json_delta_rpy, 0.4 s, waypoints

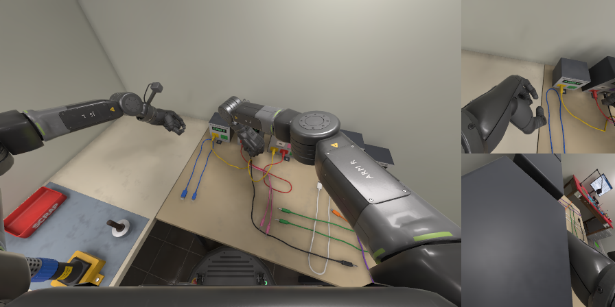R 521 -91 825, -3 4 -100, -48 -88 -2, 0, tips 15 38 107, 19 51 109, 6 45 63, -10 43 56, -22 42 51. L 566 188 912, -23 -64 -74, -94 -6 34, 9, tips 18 -30 107, 18 -64 108, 7 -44 75, -10 -40 66, -21 -39 59. Base. Head 0 50. Camera 86 3 1383, 61 0 -79, 0 -100 0

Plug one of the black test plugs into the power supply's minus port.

{"right": {"position": {"x": 12.8, "y": -4.8, "z": 1.9}, "rotation": {"roll": -1.1, "pitch": -2.5, "yaw": 1.6}, "thumb": {"thumb_x": 4.2, "thumb_y": 15.6, "thumb_z": -10.0}, "index": {"index_x": 2.6, "index_y": -15.1, "index_z": -11.2}, "middle": {"middle_x": 0.0, "middle_y": 0.0, "middle_z": 0.4}, "ring": {"ring_x": -0.2, "ring_y": -0.1, "ring_z": -0.1}, "little": {"little_x": 0.7, "little_y": -0.1, "little_z": 0.7}}, "left": {"position": {"x": 0.3, "y": 0.0, "z": -0.2}, "rotation": {"roll": 0.1, "pitch": 0.0, "yaw": 0.0}, "thumb": {"thumb_x": 0.0, "thumb_y": 0.1, "thumb_z": 0.0}, "index": {"index_x": 0.3, "index_y": 0.2, "index_z": 0.5}, "middle": {"middle_x": 0.0, "middle_y": -0.1, "middle_z": 0.2}, "ring": {"ring_x": 0.0, "ring_y": 0.1, "ring_z": 0.0}, "little": {"little_x": 0.7, "little_y": -0.8, "little_z": -0.7}}, "base": {"forward": 0.2, "left": -0.1, "turn_left": 0.0}}
